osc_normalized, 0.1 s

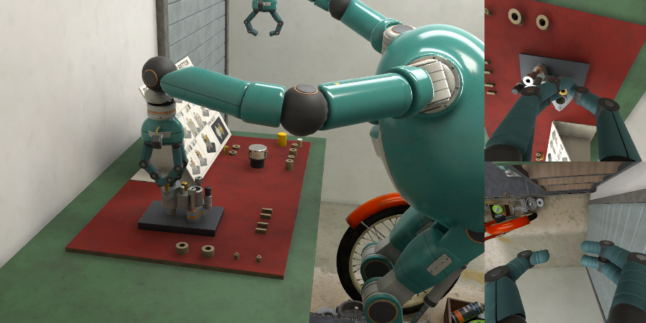R 541 -526 297, 1 0 -100, 100 1 1, 42, tips 0 -30 129, 12 29 130, -12 29 130. L 611 403 129, 0 -1 -100, 99 12 0, 0, tips 0 10 144, 12 5 140, -12 -12 147. Base. Camera 261 1387 610, 17 -91 -39, -98 -19 2

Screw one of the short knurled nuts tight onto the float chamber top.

[0.000, 0.000, 0.000, 0.000, 0.000, 0.000, 0.33, 0.000, 0.000, 0.000, 0.000, 0.000, 0.000, 0.000, 0.000, 0.000, 0.002, 0.001, 0.002, 0.006, 0.000, -0.131, 1.00, 0.000, 0.000, 0.000, 0.000, 0.000, 0.000, 0.000, 0.007, -0.006, 0.000, 0.000, 0.000]
